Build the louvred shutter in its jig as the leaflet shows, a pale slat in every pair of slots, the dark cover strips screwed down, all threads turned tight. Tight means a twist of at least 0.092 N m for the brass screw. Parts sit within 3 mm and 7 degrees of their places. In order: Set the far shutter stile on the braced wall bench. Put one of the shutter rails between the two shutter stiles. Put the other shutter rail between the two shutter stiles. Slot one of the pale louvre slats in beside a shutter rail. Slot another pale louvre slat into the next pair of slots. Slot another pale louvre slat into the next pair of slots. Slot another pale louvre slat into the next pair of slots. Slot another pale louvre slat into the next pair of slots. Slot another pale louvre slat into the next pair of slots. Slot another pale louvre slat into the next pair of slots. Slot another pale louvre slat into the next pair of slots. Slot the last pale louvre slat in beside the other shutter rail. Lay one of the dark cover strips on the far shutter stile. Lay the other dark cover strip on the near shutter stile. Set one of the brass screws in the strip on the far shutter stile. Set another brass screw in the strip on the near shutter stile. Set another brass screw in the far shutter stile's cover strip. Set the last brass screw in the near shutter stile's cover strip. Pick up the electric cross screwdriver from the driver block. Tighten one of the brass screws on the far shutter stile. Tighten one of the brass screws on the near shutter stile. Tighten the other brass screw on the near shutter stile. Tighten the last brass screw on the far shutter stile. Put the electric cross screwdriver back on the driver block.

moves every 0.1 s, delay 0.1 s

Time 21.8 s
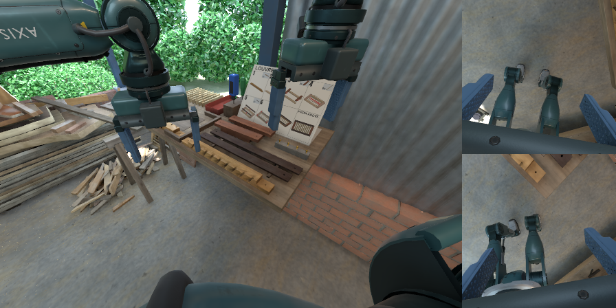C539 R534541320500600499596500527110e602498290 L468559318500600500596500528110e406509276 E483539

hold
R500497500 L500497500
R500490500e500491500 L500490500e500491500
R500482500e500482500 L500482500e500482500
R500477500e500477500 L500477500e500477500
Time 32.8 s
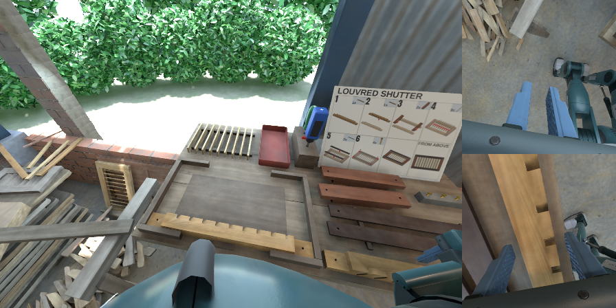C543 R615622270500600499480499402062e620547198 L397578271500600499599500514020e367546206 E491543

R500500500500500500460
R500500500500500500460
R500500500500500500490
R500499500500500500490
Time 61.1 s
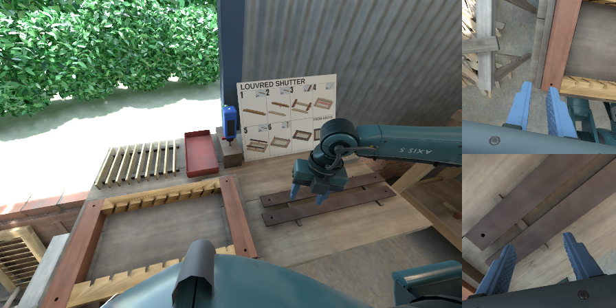C543 R555608314500600499596500473060e621539284 L396580276500600499599500515020e366544210 E491543

R523495516500526500500 L490526559
R524495516500527500500 L489527561501498501500
R523495516500527500500 L489527562501498501500e504489553
R523495516500527499500 L489527562e509489556
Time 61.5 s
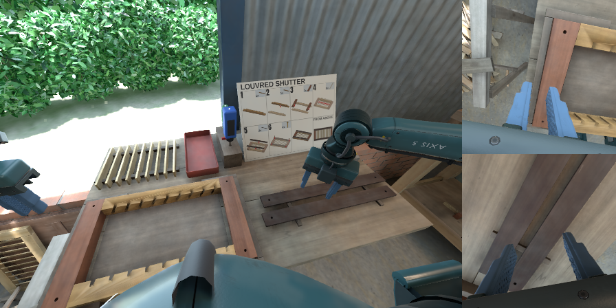C543 R564606320500600499581500441060e624540279 L392590299500600499599500517020e365538230 E491543

R524495516500527499500 L489527563501498500500e513494556
R524495516500527500500 L489527563
R523495516501526500500 L490528561501498501500
R521495515501524500500 L491531557
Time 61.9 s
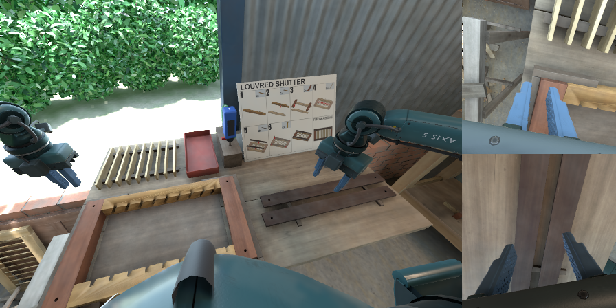C543 R574604327500600499552499414060e626540275 L388602325501600498598500519020e370535253 E491543

R519496513500521499500 L492533551501499500500
R513497509500514499500 L494524535502499500500
R507498505500508500500 L497512520
L498503508
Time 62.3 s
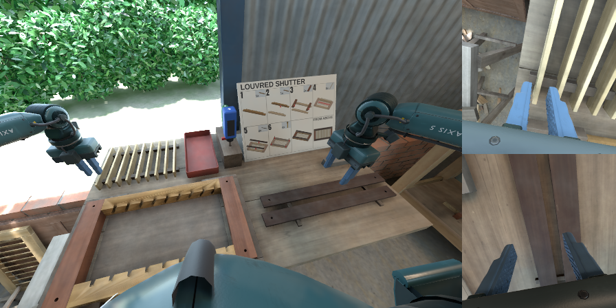C543 R581603332500600499525499403060e626540274 L385615344501600498598500521020e381541272 E491543

hold
hold
hold
hold
hold
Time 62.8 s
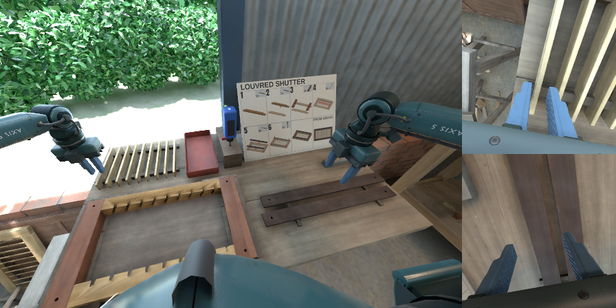C543 R582602333500600499522499402060e626540274 L384616347500600500598500521020e382542274 E491543

L500507500
L500513500
L500517499
L500516499500500500480
L501511499
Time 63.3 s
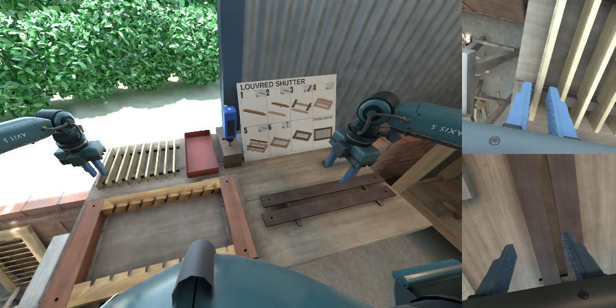C543 R582602333500600499522499402060e626540274 L384620347500600500598500522020e383544274 E491543

hold
hold
hold
hold
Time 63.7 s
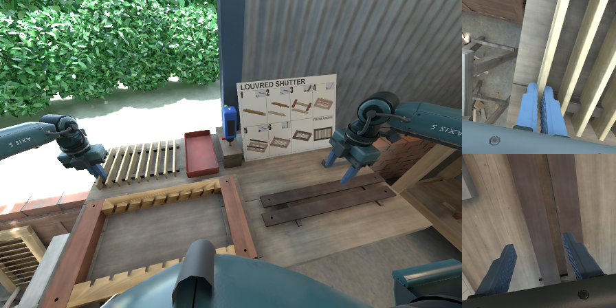C543 R582602333500600499522499402060e626540274 L384623346500600500598500522006e383545275 E491543

L500499501
L500494500
L500487500
L501476498
L503470494499500501500
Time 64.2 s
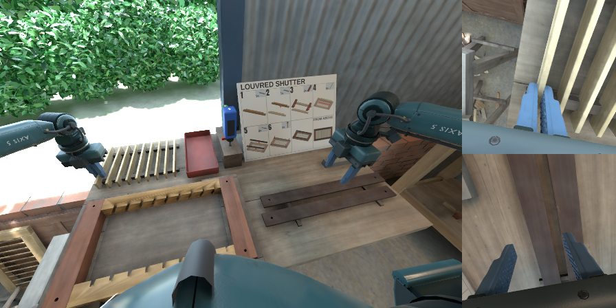C543 R582602333500600499522499402060e626540274 L385620346500600500598500521006e383544274 E491543

L511477482498500505500e491482488
L520489469497500508500
L528497455496500511500
L533499447495499513500
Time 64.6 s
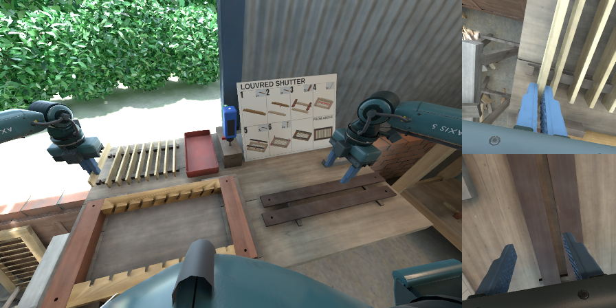C543 R582602333500600499522499402060e626540274 L389611339494600498597507521006e379537269 E491543

L536500444495499514500
L536500444495499514500
L536499443495500514500e502494502
L537498443495500514500e506495510
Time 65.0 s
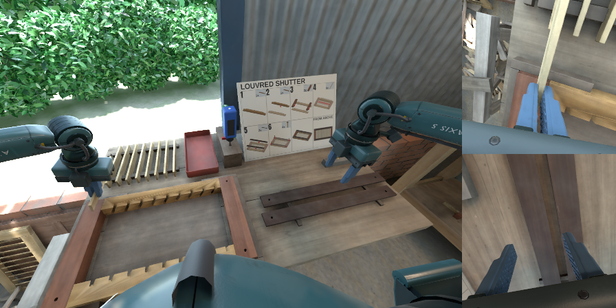C543 R582602333500600499522499402060e626540274 L403610317475596492594526521006e375535263 E491543

L537498443495499514500e511496518
L537500444495499514500e519501528
L534504447495499514500e524505534
L530507454495500512500e528509536
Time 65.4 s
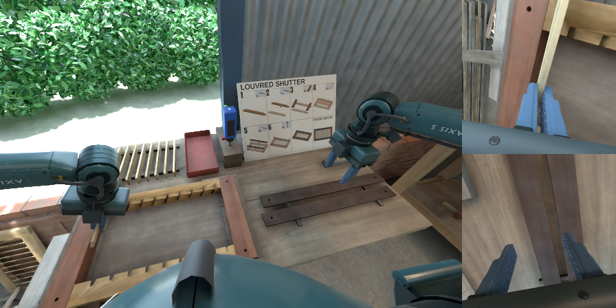C543 R582602333500600499522499402060e626540274 L418609294456589487587546520006e379533269 E491543

L520506468496500508500
L512502483498499504500
L505501492
hold
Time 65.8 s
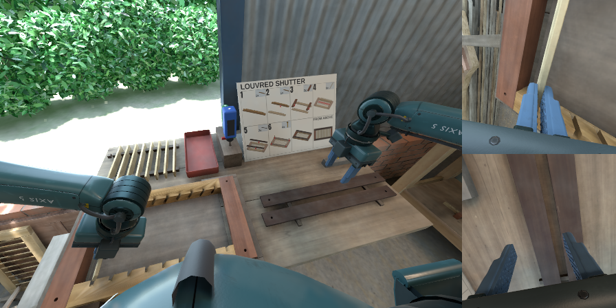C543 R582602333500600499522499402060e626540274 L426611279445582483580557517006e388536280 E491543

L500500500
hold
hold
L497503500500501500500
L494506499
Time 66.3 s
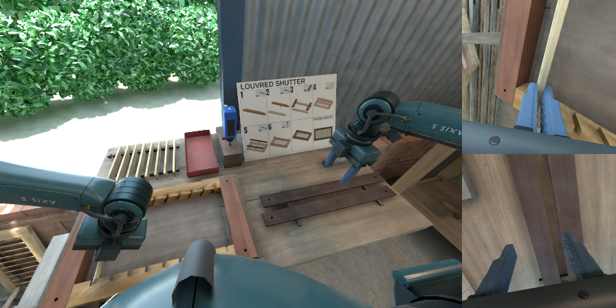C543 R582602333500600499522499402060e626540274 L427611279445582483580557518006e388536280 E491543

L494507499500501499500
L495506501
L493510500502501500500
L490515498502502501500
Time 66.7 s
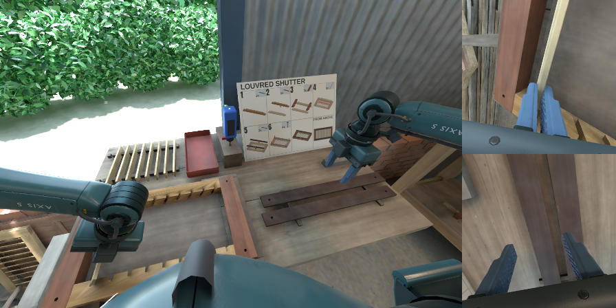C543 R582602333500600499522499402060e626540274 L424614279446582484581556517006e386537279 E491543

L488517497502502501500
L489516497502501500500
L493511498
hold
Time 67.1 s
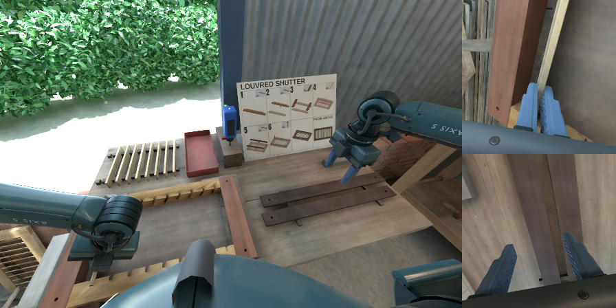C543 R582602333500600499522499402060e626540274 L420620277445583488581556517006e384540276 E491543

hold
L500500500500500500510
L500500500500500500508
hold
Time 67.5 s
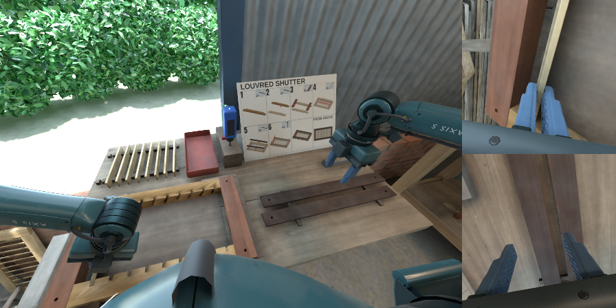C543 R582602333500600499522499402060e626540274 L420621277445583488581556517013e384541276 E491543

hold
L501498500
L505491501
L510484504
L508481513501500498500
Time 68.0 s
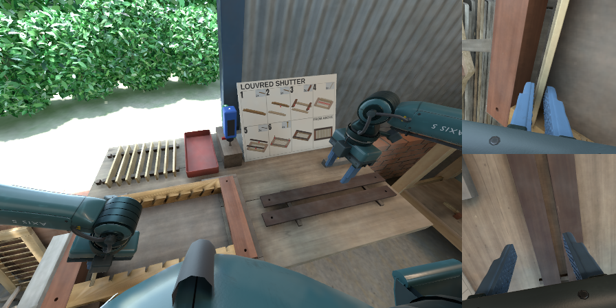C543 R582602333500600499522499402060e627540274 L421619277445583488581556517014e384540276 E491543

L502484523501500495500
L488490538502500491500
L477496551502500487506
L471499559503500485500
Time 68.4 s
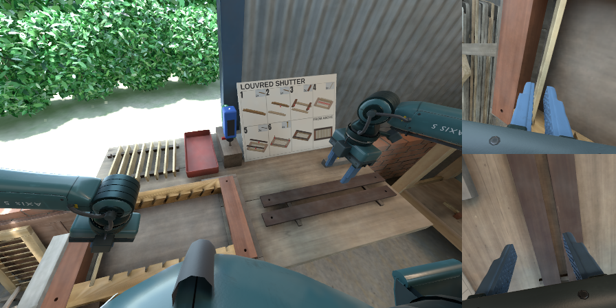C543 R582602333500600499522499402060e626540274 L421613287451586489584551518014e382536273 E491543

L470499562504500485500e489495482
Re499497500 L470498562504500485500
L470497563504500485500
L469498563504500485500
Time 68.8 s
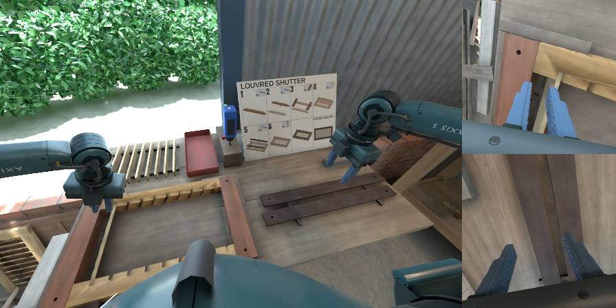C543 R582602333500600499522499402060e626539274 L409612312470595492593531520020e377533265 E491543

L470501562504500485500
L473505559504500486500
L476510552504500487500
L484509537503500491500
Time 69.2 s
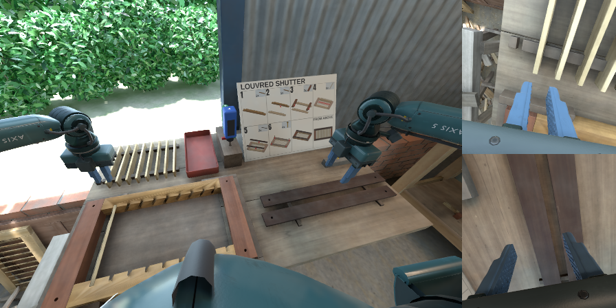C543 R582602333500600499522499402060e626539274 L397613337491600496597510522020e380537271 E491543

L492504521502500495500
L498501508
hold
hold
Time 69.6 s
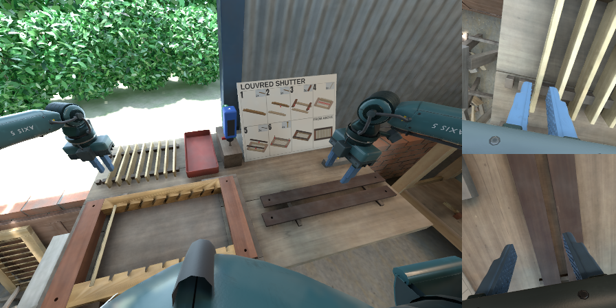C543 R582602333500600499522499402060e626539274 L392615348500600499598500522020e384541276 E491543

hold
hold
L500506501
L500513501
L500518500
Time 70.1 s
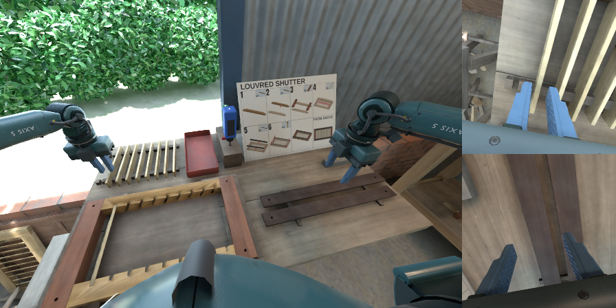C543 R582602333500600499522499402060e626539274 L392616348500600499598500522020e384541276 E491543

L500517500501500500480
L500510500
hold
hold
